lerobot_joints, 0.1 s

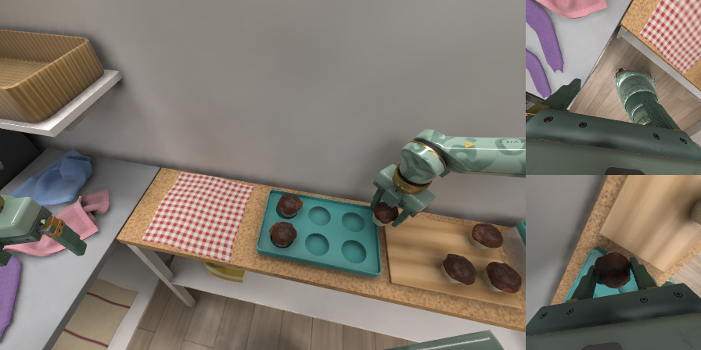R joints 88 65 -115 104 -122 71 -91, 405 -367 84, 1 0 -100, -91 -41 -1, 57. L joints -29 126 12 130 114 -60 68, 342 330 225, 0 0 -100, 0 -100 0, 110. Torso joints 389. Base. Head -8 50. Camera 125 -11 622, 64 -9 -77, -15 -99 0
{"right_j1.pos": 87.8, "right_j2.pos": 65.2, "right_j3.pos": -115.0, "right_j4.pos": 104.3, "right_j5.pos": -121.9, "right_j6.pos": 71.1, "right_j7.pos": -91.0, "right_grip.pos": 52, "left_j1.pos": -29.0, "left_j2.pos": 126.0, "left_j3.pos": 11.8, "left_j4.pos": 130.1, "left_j5.pos": 114.4, "left_j6.pos": -60.1, "left_j7.pos": 68.0, "left_grip.pos": 100, "t1.pos": 389.5, "forward.pos": 0.0, "left.pos": 0.0, "turn_left.pos": 0.0, "pan.pos": -8.4, "tilt.pos": 50.0}

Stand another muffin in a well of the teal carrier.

{"right_j1.pos": 88.1, "right_j2.pos": 57.7, "right_j3.pos": -114.9, "right_j4.pos": 103.7, "right_j5.pos": -122.0, "right_j6.pos": 71.6, "right_j7.pos": -84.3, "right_grip.pos": 50, "left_j1.pos": -29.1, "left_j2.pos": 125.9, "left_j3.pos": 11.8, "left_j4.pos": 130.0, "left_j5.pos": 114.2, "left_j6.pos": -60.0, "left_j7.pos": 68.0, "left_grip.pos": 100, "t1.pos": 390.1, "forward.pos": 0.2, "left.pos": 0.1, "turn_left.pos": 0.0, "pan.pos": -8.4, "tilt.pos": 50.0}
